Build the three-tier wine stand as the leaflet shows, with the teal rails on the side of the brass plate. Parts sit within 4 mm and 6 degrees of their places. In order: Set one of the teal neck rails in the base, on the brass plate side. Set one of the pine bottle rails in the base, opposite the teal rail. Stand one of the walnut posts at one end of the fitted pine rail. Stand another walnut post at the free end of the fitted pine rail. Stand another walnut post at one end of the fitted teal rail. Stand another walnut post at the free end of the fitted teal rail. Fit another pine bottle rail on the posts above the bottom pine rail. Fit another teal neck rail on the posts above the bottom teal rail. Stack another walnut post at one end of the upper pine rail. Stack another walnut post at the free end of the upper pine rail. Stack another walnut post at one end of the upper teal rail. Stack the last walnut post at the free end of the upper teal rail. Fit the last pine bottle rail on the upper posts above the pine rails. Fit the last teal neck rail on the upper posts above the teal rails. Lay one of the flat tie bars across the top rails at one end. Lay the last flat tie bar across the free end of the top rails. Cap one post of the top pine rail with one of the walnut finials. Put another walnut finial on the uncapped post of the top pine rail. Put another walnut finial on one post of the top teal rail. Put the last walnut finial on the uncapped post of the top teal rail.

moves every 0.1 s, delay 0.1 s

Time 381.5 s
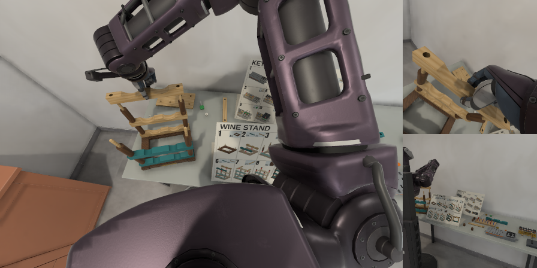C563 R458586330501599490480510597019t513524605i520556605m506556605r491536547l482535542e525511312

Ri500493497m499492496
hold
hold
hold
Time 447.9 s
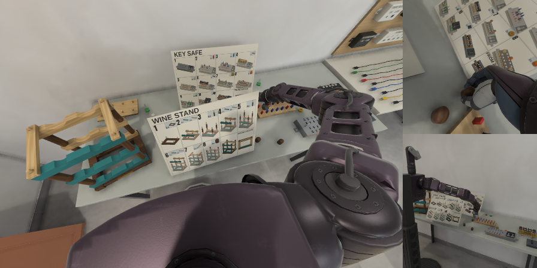C563 R571651371500600500433500574015t513526604i520553605m505555605r492534548l482534543e594569301

R453469514499489500500
R449471513499488500500
R448471510500488500500r500501500l500501500
R449471505500488500500e482486517
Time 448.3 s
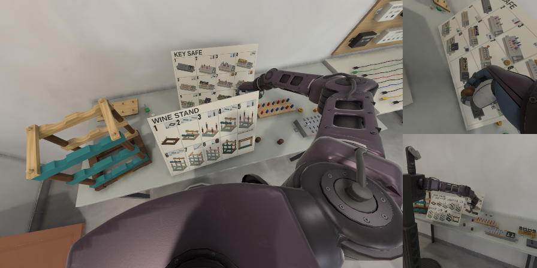C563 R556639376500600499424500565015t513526604i520553605m505555605r492535547l482534543e590563307

R448471500500489500500e483482515
R448470495500489500500e485479512
R448470490500490500500
R449470485500490500500
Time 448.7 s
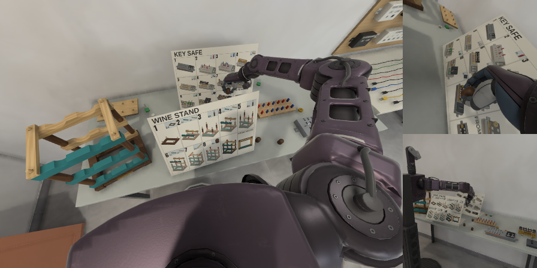C563 R536629376500600500415501552015t513526604i520553605m505555605r492535547l482535543e584557312

R451472482500491500500
R450471480500491501500
R450472480500492501500
R450472479500491500500e480478509
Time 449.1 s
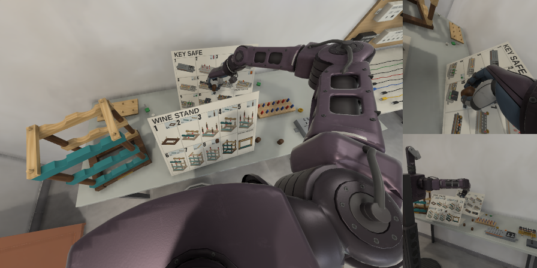C563 R517618371500600500409501541015t513526604i520553605m505555605r492535547l482535543e579550316

R451473478500491500500e478478509
R450473477500491500500e475479509
R450474477500491500500e474483508
R451474477500491500500e472482507
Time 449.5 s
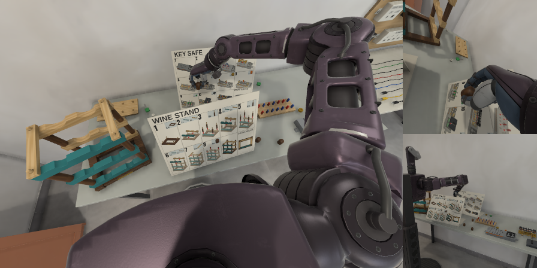C563 R499607363500600500405500531015t513526604i520553605m505555605r492535547l482535543e570542319

R450474477500491501500
R450474477499491501500
R450475477499491500500
R450475477500491500500t500516495r499501499e463486503
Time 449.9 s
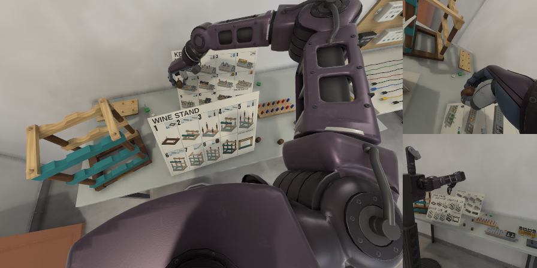C563 R480598354500600500402500519015t513526604i520553605m505555605r492535547l482535543e559535322

R449475476500491500500
R450476476500491500500
R450476477500491501500
R450477477501491501500
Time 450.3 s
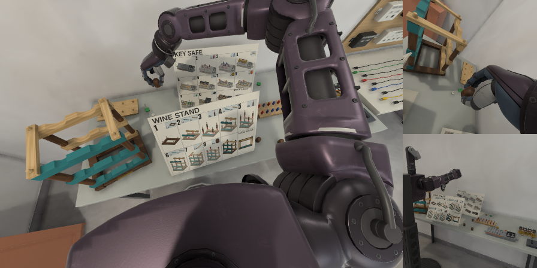C563 R461588345501600499400501507015t512526604i520552605m505555605r491536547l482535543e544531322

R450478476500491500500e455493494
R449479476500491500500e453494491
R448481475500491500500e451497488
R447483475501491501500e449506487
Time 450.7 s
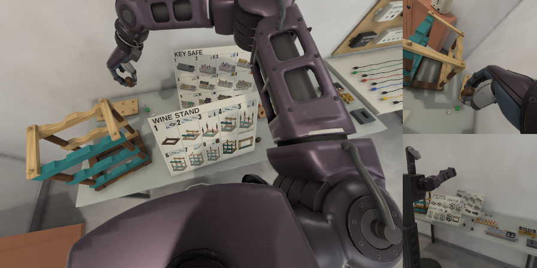C563 R442580337501600499400501495015t512526604i520552605m505555605r491536547l482535543e528529320

R450488476501491501500e451514486
R456495479500492501500e456519485
R468504484500494500500e465518487
R483512491
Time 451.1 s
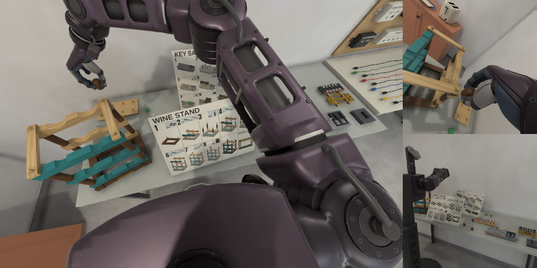C563 R423575328500600499401500483015t512526604i520552605m505555605r491536547l482535543e509533315

R494514496t502517494i499493498
R499510499
R500505499
hold
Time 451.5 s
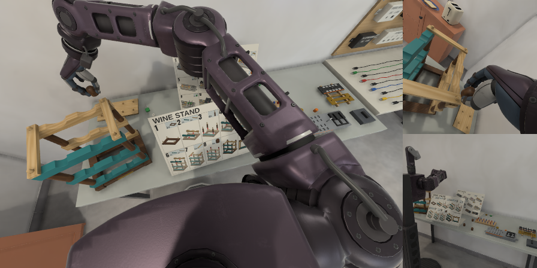C563 R419580326500600499402500481015t513526604i520552605m505555605r491536547l482535543e504537313

hold
hold
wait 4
R501499499
hold
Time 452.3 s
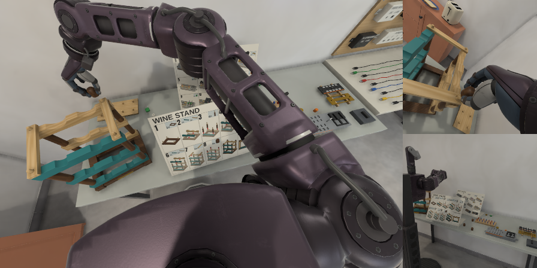C563 R419580326500600500402500481015t513526604i520552605m505555605r491536547l482535543e504538313

hold
hold
R502506498499500501500
R504512497499500503500
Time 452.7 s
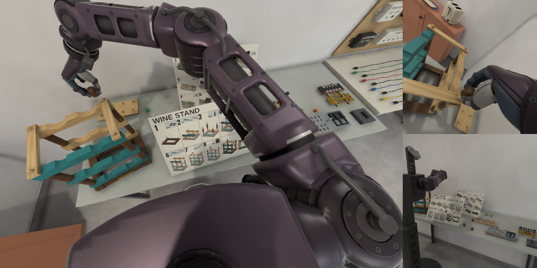C563 R419580326500600500402500481015t513526604i520552605m505555605r491536547l482535543e505538313

R504513498
R502508499
R500506499
R499505498
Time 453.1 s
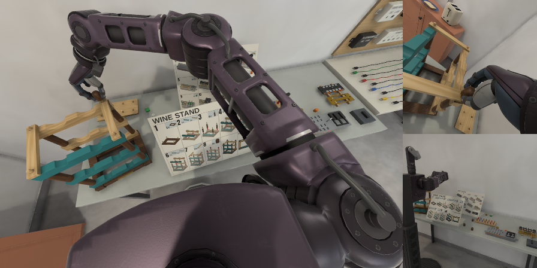C563 R420584326498600499402497481015t513526604i520552605m505555605r491536547l482535543e507540315

R500505498
R500505498e501509501
R500504499
R500503499
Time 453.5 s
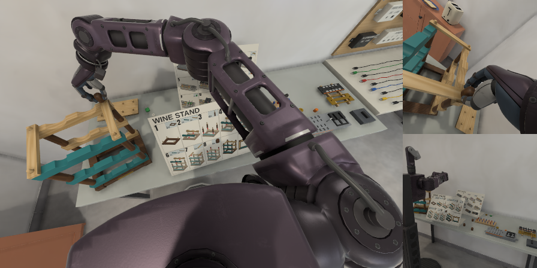C563 R420586326498600499402497481015t513526604i520552605m505555605r491536547l482535543e507542315

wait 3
R500500499
hold
R500501499
R500502498t501512496i499494498m500493497
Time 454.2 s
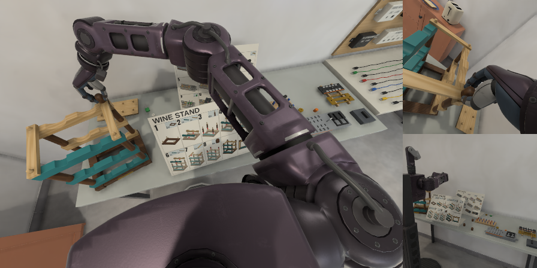C563 R420587326498600499402497481015t513526604i520552605m505555605r491536547l482535543e507543315

Rt500504499i500498499m500497499
R500501499t500499500i500501500m500501500
Rt500497500i500503500m500503500
Rt500496500i500505500m500505500
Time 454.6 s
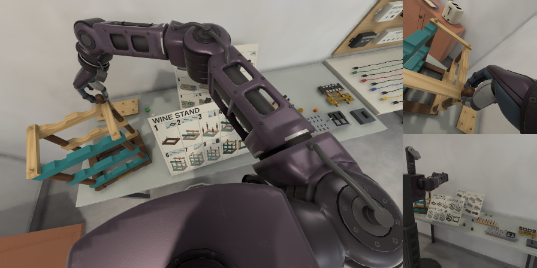C563 R420588326498600499402497481018t513524604i520553605m505556605r491536547l482535543e507544316

Rt500490500i500511500m500510500r500499503l501498502
Rm500507500l500499502
Rt500494500i500506500r500498506l500499505
Rr500500503l500499503
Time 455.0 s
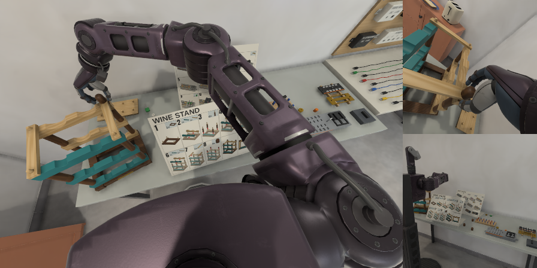C563 R420588326498600499402497481036t513515604i520564605m505565605r491535550l482534545e507544315

Rr500501503l500500502
Rr500500502l500500501
Rl501500501
Rl501500501
Rr500500501l500500501
Rl500500501
Rr500499501
hold
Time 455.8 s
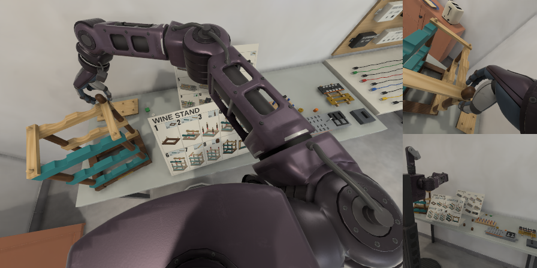C563 R420588326498600499402497481038t513514604i520565605m505565605r491534555l482533549e507544316

Rl501500501
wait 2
R500493498
R501484499
R507474500
R517469503500502500500
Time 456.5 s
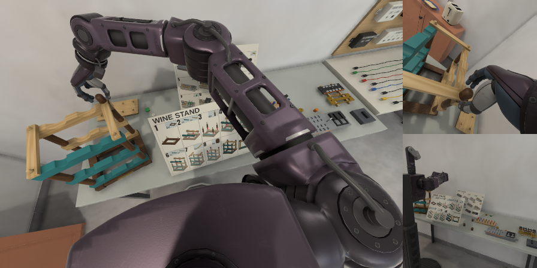C563 R420584326498600499402497481038t513514604i520565605m505565605r491534555l482533550e508543315

R534476508500504500500
R549487512500506500500e551486517
R558500514500507500500e561490516
R561507515499507500500e563494512
